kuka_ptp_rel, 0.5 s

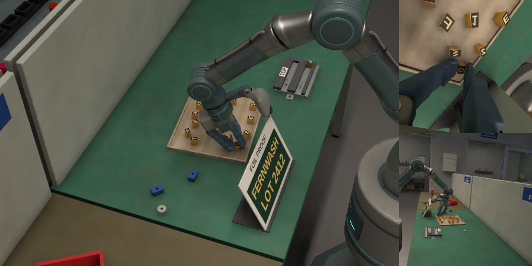R joints 10 34 98 -6 71 -102, 490 -104 30, -40 -2 -92, -92 -8 40, 17. Torso joints 39. Base. Camera 547 1064 1225, 3 -71 -70, -100 -2 -3

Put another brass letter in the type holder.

PTP_REL {A1 -0.08, A2 0.31, A3 -0.23, A4 0.05, A5 0.07, A6 0.04}
GRIP(8.8)
